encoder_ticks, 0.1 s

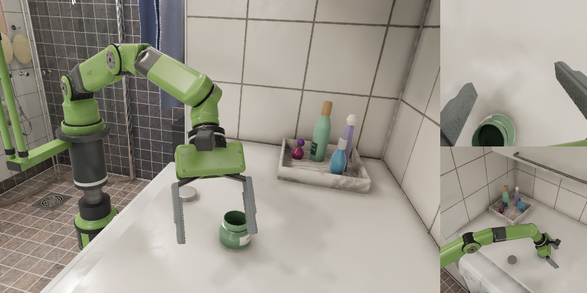R joints 29 65 38 -41 54 -149, 578 -412 79, 31 -55 -78, -87 -49 0, 104. Camera 661 -766 376, -22 90 -39, 97 26 5
2381,2785,2480,1579,2661,349,104

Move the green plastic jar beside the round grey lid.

2347,2803,2411,1576,2789,316,104
